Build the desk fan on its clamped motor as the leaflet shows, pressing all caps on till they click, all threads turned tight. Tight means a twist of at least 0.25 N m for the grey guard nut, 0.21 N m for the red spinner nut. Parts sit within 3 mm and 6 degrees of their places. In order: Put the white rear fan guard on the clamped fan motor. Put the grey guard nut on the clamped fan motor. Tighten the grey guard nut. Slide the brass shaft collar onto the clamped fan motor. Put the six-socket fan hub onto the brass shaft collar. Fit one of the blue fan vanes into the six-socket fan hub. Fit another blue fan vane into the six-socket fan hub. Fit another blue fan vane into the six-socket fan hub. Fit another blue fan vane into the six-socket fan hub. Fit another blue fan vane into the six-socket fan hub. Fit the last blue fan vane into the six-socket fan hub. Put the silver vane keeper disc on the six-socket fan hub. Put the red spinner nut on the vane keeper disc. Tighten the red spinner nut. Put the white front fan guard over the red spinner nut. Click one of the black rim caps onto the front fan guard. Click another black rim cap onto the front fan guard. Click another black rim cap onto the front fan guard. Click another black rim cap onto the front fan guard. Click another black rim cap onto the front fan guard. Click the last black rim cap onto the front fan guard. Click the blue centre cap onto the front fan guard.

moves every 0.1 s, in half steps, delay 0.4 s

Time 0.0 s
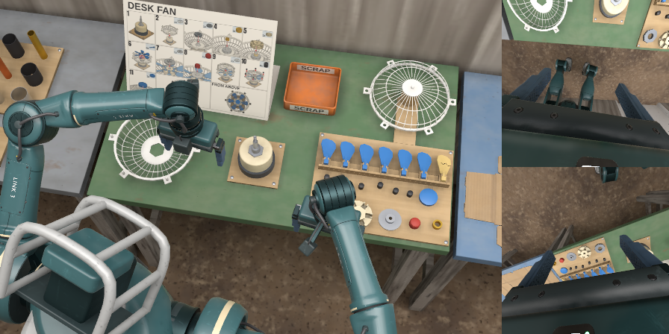C564 R528808357500600499406500533110e543763285 L459802402500600499595500467110e385759398

hold
B501498502
B502494508
B504489516
B506484525
B508478532
B510474538
B512470543
B513467548
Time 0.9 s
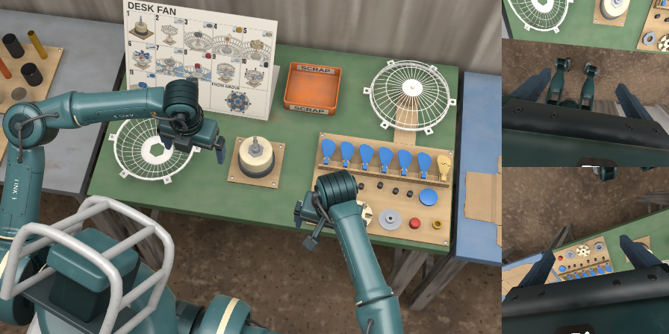C564 R530808362500600500404500529110e549763290 L459802404500600499596500472110e385759397

B514465551
B514465552
B514465552
B514465551
B514467549
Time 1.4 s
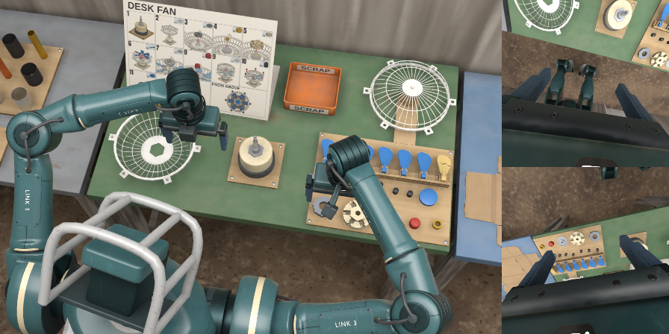C564 R536808381500600499401500512110e567763313 L460802410500600499599500488110e388759392

B512470545
B511473540
B509476534
B507481528
B505487520
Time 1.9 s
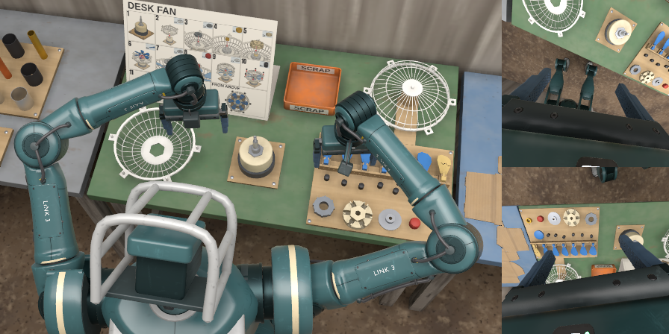C564 R540808403500600499400500494110e582763343 L459802418500600499600500507110e392759386

B503492512
hold
hold
hold
hold
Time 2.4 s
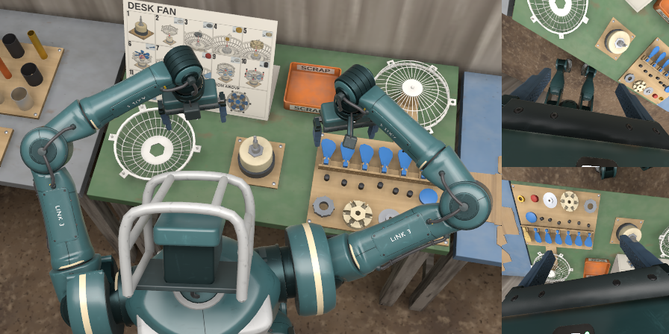C564 R540808415500600499401500485110e588763358 L458802422500600499599500516110e395759384

hold
hold
hold
R502502499
R508504500500502500500
R514504498500506500500e505504490
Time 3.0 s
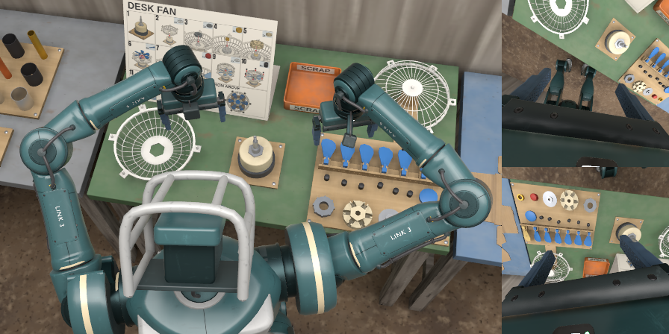C564 R540808414500600500401500485110e588763358 L458802422500600499599500516110e395759384

R516506497502508499500e506502486
R520508496502508499500e508506483
R524512495501508502500e509510481
R527516494501510502500e511514480
R529518493502510501500e513518480
R529522493501510502500e514518477
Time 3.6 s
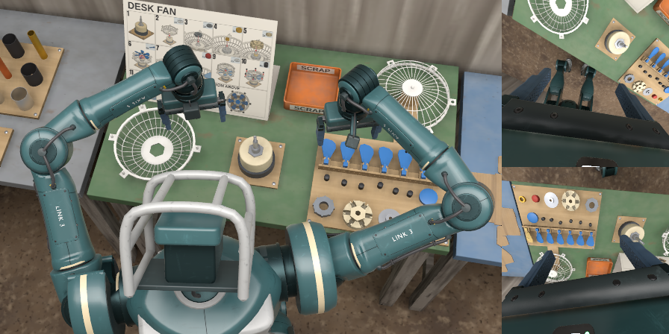C564 R543809414500600500401501489110e590765356 L458802422500600499599500516110e395759384

R529524492501512502500e512520478
R529528492501512502500e514524477
R526532490499512502500e516528477
R524536489499510504500e515532479
R519540488499510504500e515534479
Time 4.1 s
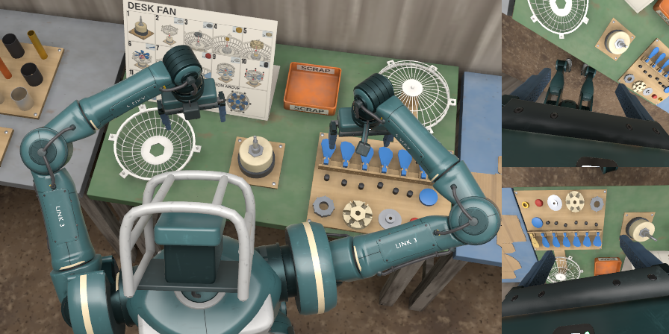C564 R551814412498600501400498498110e593770349 L458802422500600499599500516110e395759384

R516542489499508504500e514536483
R509544489498508507500e513540488
R502546491498506507500e512542492
R496548493497502505500e512540497
R490548493497500505500e509544504
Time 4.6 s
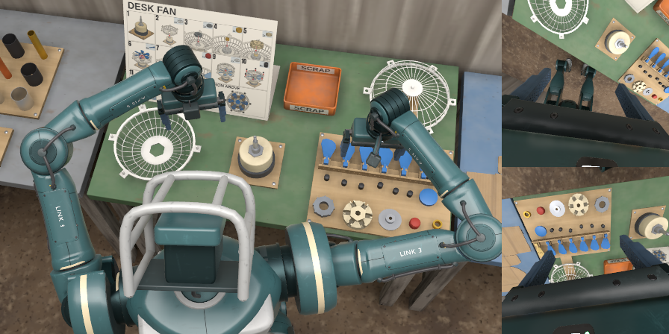C564 R557823410495600501401494508110e597779344 L458802422500600499599500516110e395759384

R484548494498500507500e508546506
R478546496498498507500e505542511
R474544497499494504500e503536516
R468542499499492502500e502534522
R466538499499492502500e502530522
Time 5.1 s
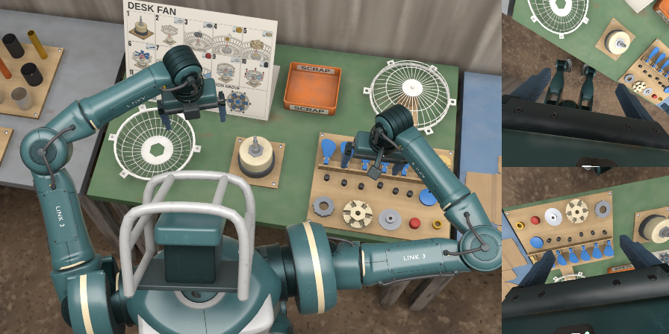C564 R556836408489599500401489512110e600790343 L458802422500600499599500516110e395759384

R466536497500490500500e501528525
R466532497500490500500e500522527
R466528499500490500500e498516528
R468526499501488498500e495512526
R470524496501488496500
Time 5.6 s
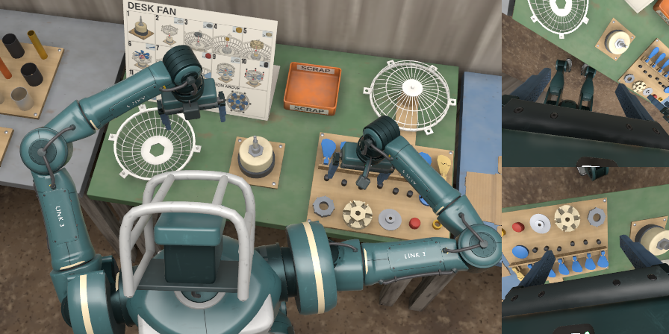C564 R549848407485599497401485506110e601799349 L458802422500600499599500516110e395759384

R472520498501488496500
R477516499503488495500
R480514497503490495500e495500520
R484514496503490495500e495498518
R489512497502492493500e495486518 Le500496500
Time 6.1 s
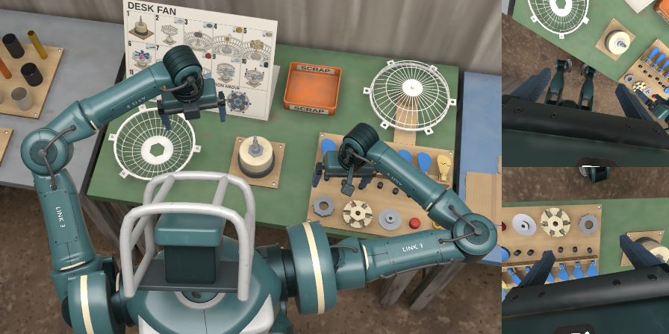C564 R540855407488599496401488496110e599803356 L458802422500600499599500516110e395759384

R491510496502492493500e495488518
R491508498504492493500e495482518 Le502500499
R493508498502492491500
R498506499502494493500
R499506498503496495500
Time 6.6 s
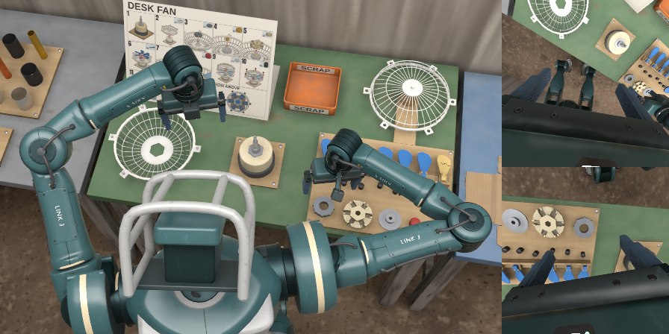C564 R536858406493600498401492487110e598802361 L458802422500600499599500516110e395759384

R499504496501496496500e497492505
R499502498e495490506
R500502500501498498500e498490501
Re500496500
hold
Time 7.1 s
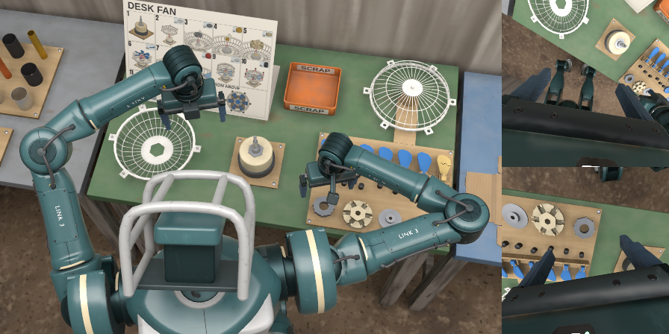C564 R534860406499600500402499481110e597800364 L458802422500600499599500516110e395758384

hold
hold
R500508500500500500460 L478502502499498498460
R500522500 L454506505501496496460
R498556499 L424524512503492489460
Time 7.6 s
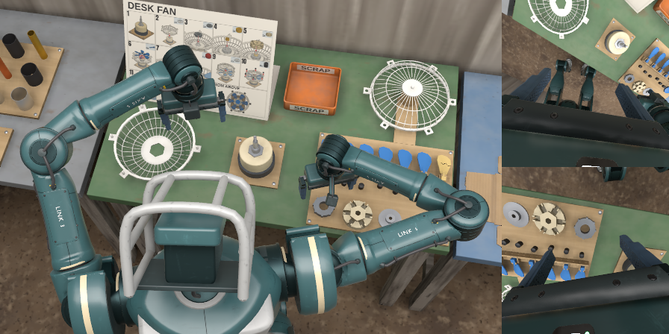C564 R534861405500600500402500480110e597798365 L458802422500600499599500516110e395759384

R498586499e497516518 L404546515504488484460
R499582498498498501500e497520518 L397562518503486482460
R500554500e498516513 L399568517505486480460
R500526500 L400570515505486482460
L402574514505486482466
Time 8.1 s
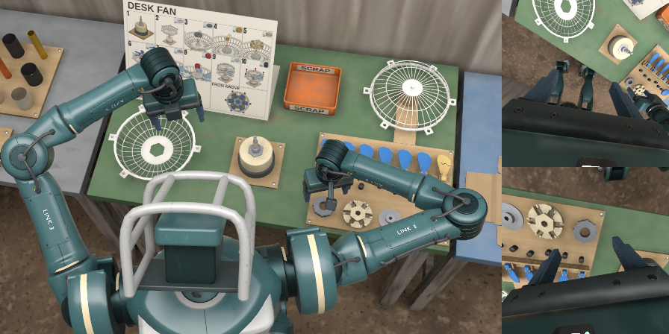C564 R534872405500600500402500480078e596800367 L444808424508600501597492522078e379764381

L407580517507486481500e422558448
L409584516507486481500
L415586515508486483500
L419592515508486483500
L425596516509486483500
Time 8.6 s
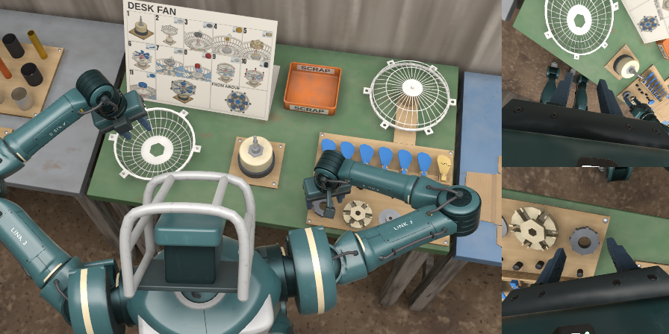C564 R534879405500600499402500479070e596802369 L417827428525597508591474533033e353780368

L433602513509486483500
L449602511510486485500e479544464
L465598508509488487500e486536475
L483576505506492492500
L492552502
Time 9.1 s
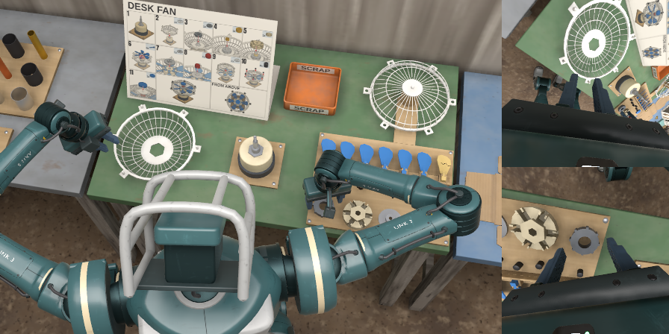C564 R534879405500600499402500479070e596802369 L396853432538590520580457542026e341797355

L498524501
L500508500500500500500
hold
hold
L507516504
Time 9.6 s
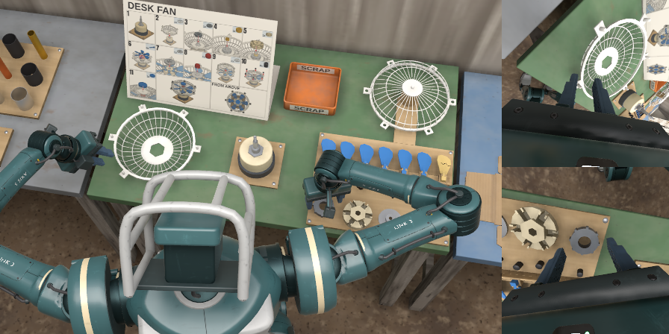C564 R534879405500600499402500479070e596802369 L391871433543587526574450545026e339803352

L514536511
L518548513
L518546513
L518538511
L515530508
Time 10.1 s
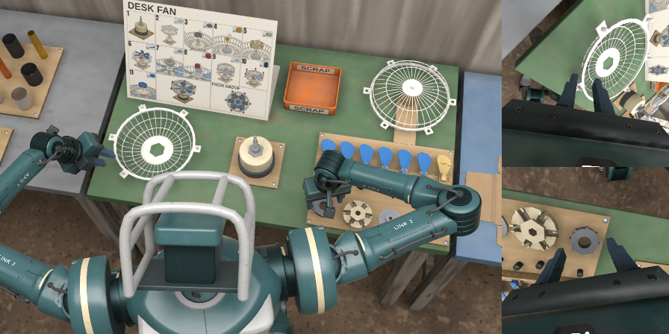C564 R534879405500600499402500479070e596802369 L393874434543587526574450545026e340805354

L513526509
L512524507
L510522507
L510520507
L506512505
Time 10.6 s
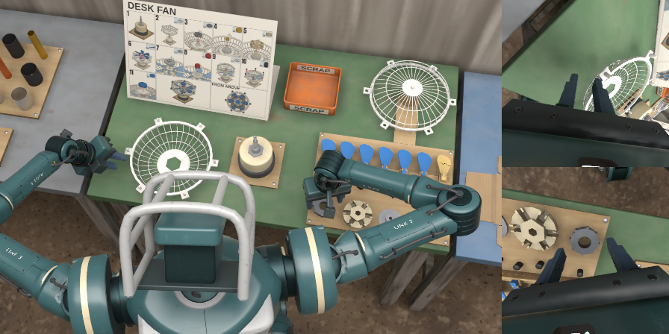C564 R534879405500600499402500479070e596802369 L397884437543587526574450545026e343809359

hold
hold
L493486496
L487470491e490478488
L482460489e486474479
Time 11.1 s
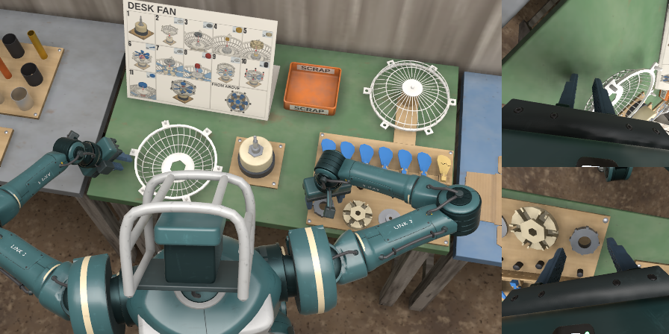C564 R534879405500600499402500479070e596802369 L399888438543587526574450545026e345811362

L480458487
L479458485
L478458488
L480464489
L485470492
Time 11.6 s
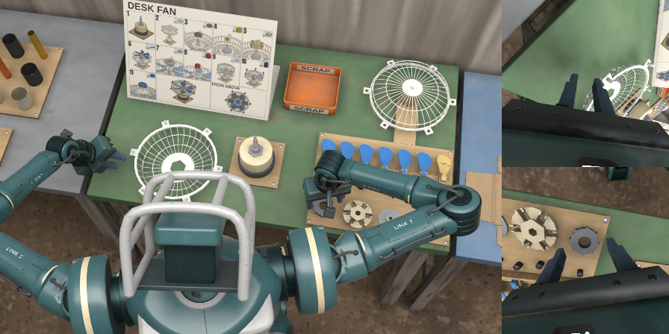C564 R534879405500600499402500479070e596802369 L395881436543587526574450545026e342807358

L492484494
L498494499
hold
hold
L518504489
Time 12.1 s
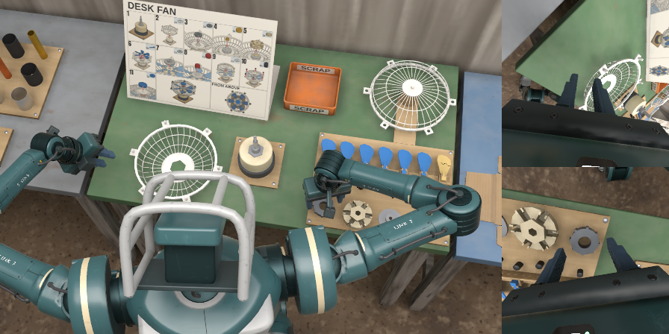C564 R534879405500600499402500479070e596802369 L391872433543587526574450545026e339804352

L537510477498502499500
L559520466498506499500
L574530460500508500500
L569536465500508500500
L554536478500506500500
L535532492e514506525
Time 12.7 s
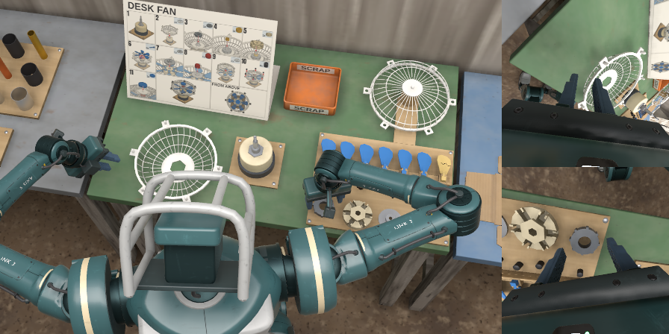C564 R534879405500600499402500479070e596802369 L398874429544587524575450544026e340805353

L521528500
L512524507
L512524507
L512522507
L510522505
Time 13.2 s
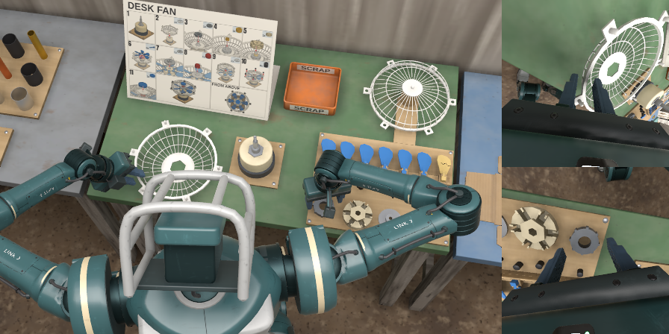C564 R534879405500600499402500479070e596801369 L411883424544587523577450540026e342807358

L505514503
hold
hold
L500498500500500500474
hold
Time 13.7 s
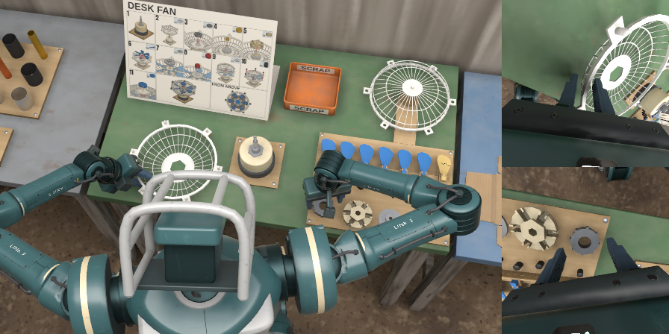C564 R534879405500600499402500479070e596801369 L414889425544587522577450540026e345810362

hold
L500500500
hold
hold
L500498500
L500480500
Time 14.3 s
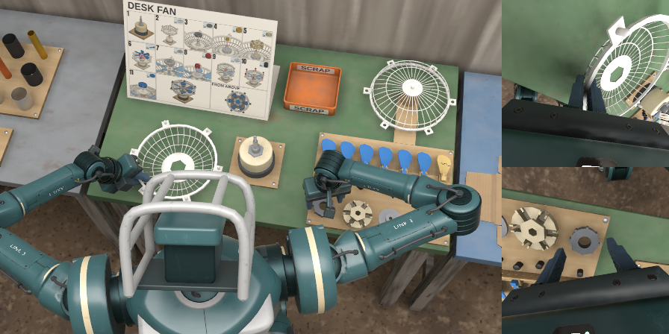C564 R534879405500600499402500479070e596801369 L414889425544587522577450540007e345809362

L502454499
L511422501
L521400500
L540394501499498498500e504454507
Re501506498 L557398502e515450523
L574410503501498498500
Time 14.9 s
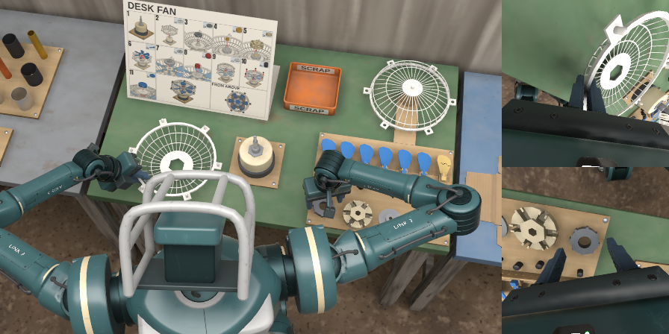C564 R534879405500600499402500479070e596801369 L414882425544587522577451541007e344806360

L584422502
L597432503501498498500
L603444503
L609458503500498500500e569464563
L610470505502498499500e579466562
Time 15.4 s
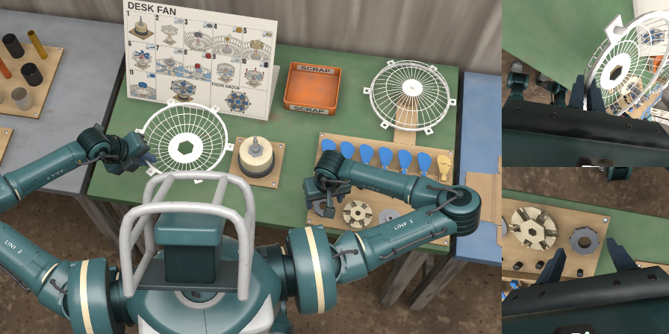C564 R534879405500600499402500479070e596802369 L428856426544587523576451542007e349794367

L606482505501498498500e578476554
L593494504
L565506502
L538514501
L515512500
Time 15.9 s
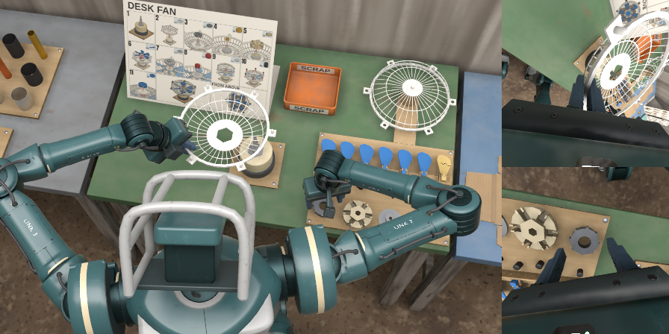C564 R534879405500600499402500479070e596802369 L456844427542587524575451544007e368785384

hold
hold
hold
hold
L501518502503500497500
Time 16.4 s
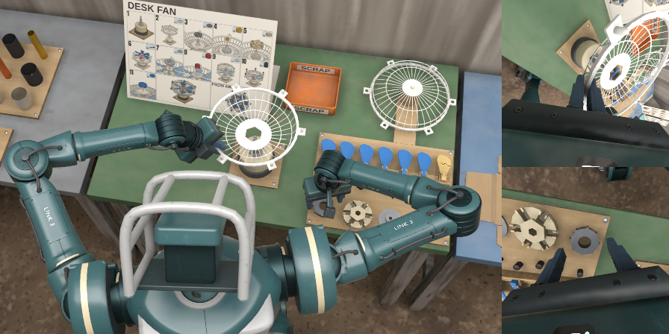C564 R534879405500600499402500479070e596802369 L469846428543587524575451544007e376786389

L501540504
L501556502503500495500
L501560502503500495500
L500562500
L500558500501500498500
L500542500e506518505
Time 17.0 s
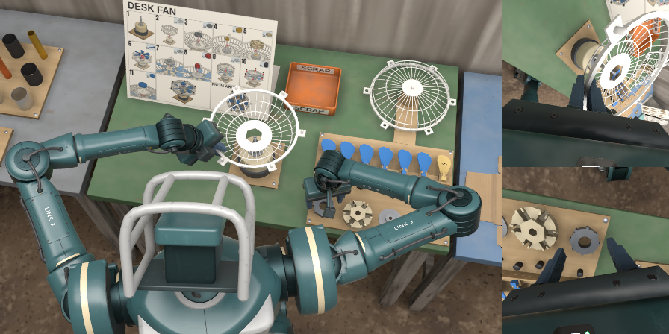C564 R534879405500600499402500479070e596802369 L469852428544586525574449544007e375790389

L500524500501500498500
hold
hold
hold
L500498500
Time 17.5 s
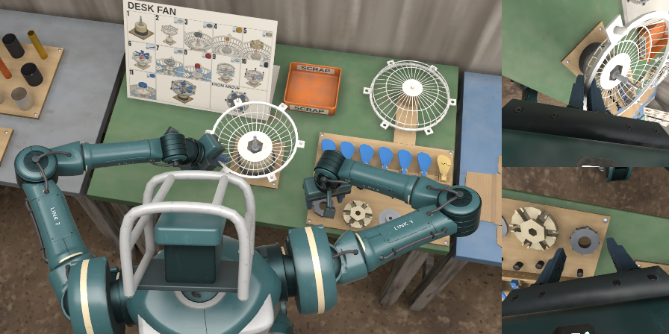C564 R534879405500600499402500479070e596802369 L469866428546585526573447543007e376796391

R500502500 L500500500
R501512502502502499500 L500504500502500499500
R502524501 L499506498
R502530501500502500500 L499506498
R502530499500502500500 L500506500
R500528500 L500506500
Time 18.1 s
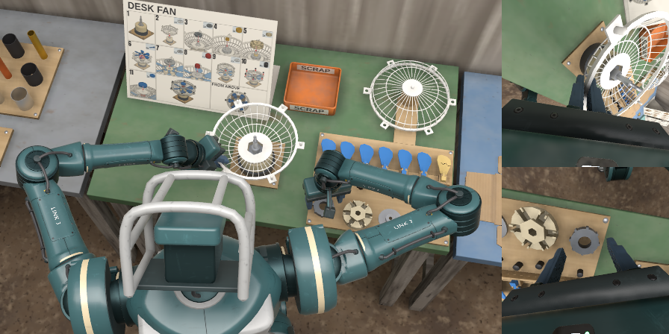C564 R534880406500600500402500480070e596802369 L469867428546585526573447543007e376797391

R500522500
R500512500
L500502500
L500502500
R500500500
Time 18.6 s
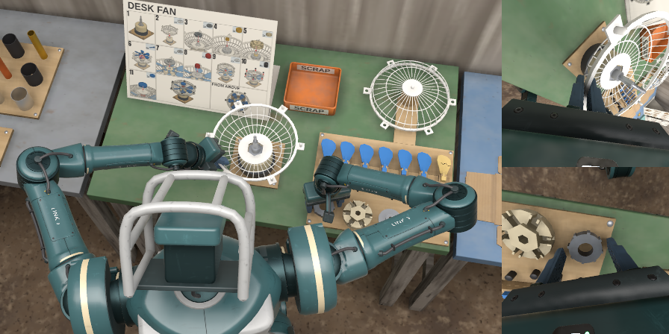C564 R535888406500600500402500481070e594803372 L469869428546584527573446543007e376798391

hold
L500498500
L500494500
L500490500
L502490499
hold
L501496502
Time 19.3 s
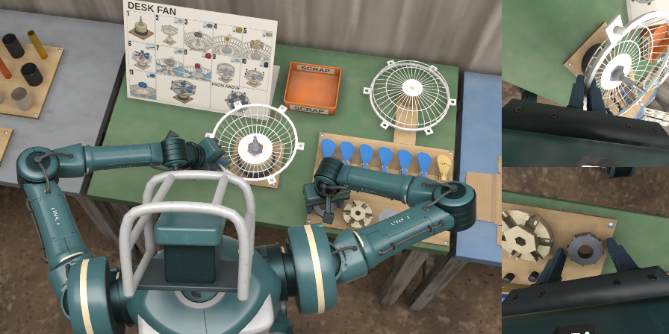C564 R535888406500600500402500481070e594803372 L469869428546585527573447543007e376798391

hold
hold
L500498500502504499500
L500500500502506501500
L501504502
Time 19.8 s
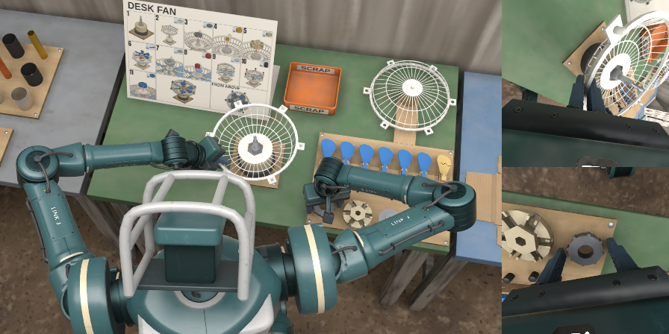C564 R535888406500600500402500481070e594803372 L469868428546585526573447543007e376797391

L501506502
L500506500
L500504500
hold
hold
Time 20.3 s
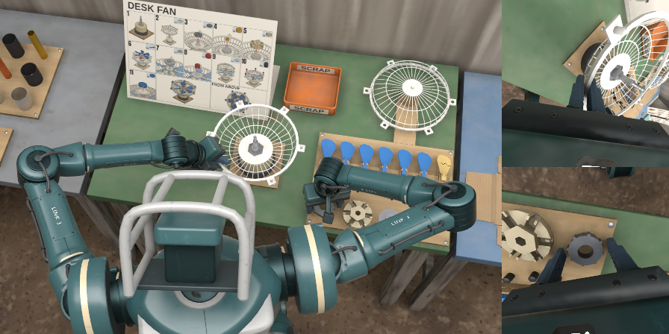C564 R535888406500600500402500481070e594803372 L469868428545585526575448540007e377797391

L500500500
hold
R500500500500500500460 L500500500500500500522
R500500500500500500460
R500500500500500500460
R500500500500500500460
R500496500500502500490 L499498498
